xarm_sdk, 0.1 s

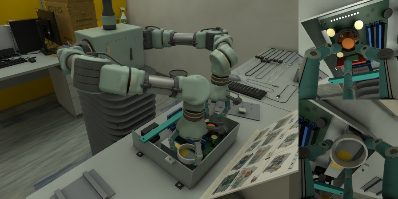R 582 -103 97, 0 0 -100, 1 -100 0, 69, tips 0 -42 146, 38 22 146, -37 21 146. L 549 100 125, 0 0 -100, 27 -96 0, 33, tips 0 25 146, 21 -13 146, -21 -13 146. Base. Camera 840 -520 587, -63 59 -51, 69 72 -2
right.set_servo_cartesian([582.4, -102.5, 96.6, -179.8, 0.1, 0.7])
right.set_gripper_position(415)
right.move_thumb(0.0, -41.9, 146.3)
right.move_index(37.5, 21.8, 146.4)
right.move_middle(-37.1, 21.4, 146.4)
left.set_servo_cartesian([549.3, 99.9, 125.2, 179.7, 0.0, 15.9])
left.set_gripper_position(200)
left.move_thumb(0.0, 25.2, 146.2)
left.move_index(21.0, -12.6, 146.2)
left.move_middle(-21.1, -12.6, 146.3)
base.move(0.0, 0.0, 0.0)

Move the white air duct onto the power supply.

right.set_servo_cartesian([582.4, -102.4, 95.9, -179.8, 0.1, 0.7])
right.set_gripper_position(340)
right.move_thumb(0.0, -42.9, 146.3)
right.move_index(38.1, 22.3, 146.9)
right.move_middle(-37.1, 21.9, 146.4)
left.set_servo_cartesian([549.6, 100.1, 104.3, 179.8, 0.0, 15.9])
left.set_gripper_position(203)
left.move_thumb(0.0, 25.3, 146.2)
left.move_index(21.3, -12.8, 146.4)
left.move_middle(-21.3, -12.8, 146.4)
base.move(-0.1, -0.1, 0.0)
